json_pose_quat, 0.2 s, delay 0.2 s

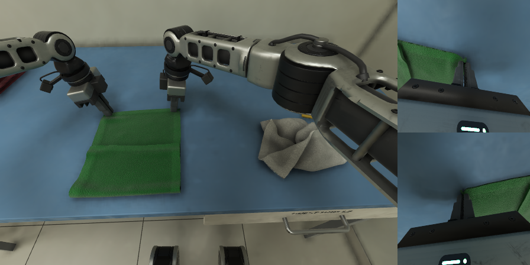R 536 81 818, -1 17 -98, -100 -9 0, 3. L 518 287 818, 1 -18 -98, 100 8 0, 5. Base. Head 0 52. Camera 115 0 1222, 62 0 -79, 0 -100 0
{"right": {"position": [0.536, 0.081, 0.818], "rotation": [0.059, -0.734, 0.673, 0.065], "gripper": 0.003}, "left": {"position": [0.518, 0.287, 0.818], "rotation": [0.065, 0.674, 0.733, -0.062], "gripper": 0.005}, "base": [0.000, 0.000, 0.000], "head": [0.001, 0.906]}

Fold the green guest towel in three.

{"right": {"position": [0.530, 0.080, 0.840], "rotation": [0.059, -0.735, 0.673, 0.064], "gripper": 0.000}, "left": {"position": [0.511, 0.288, 0.839], "rotation": [0.064, 0.674, 0.734, -0.062], "gripper": 0.000}}
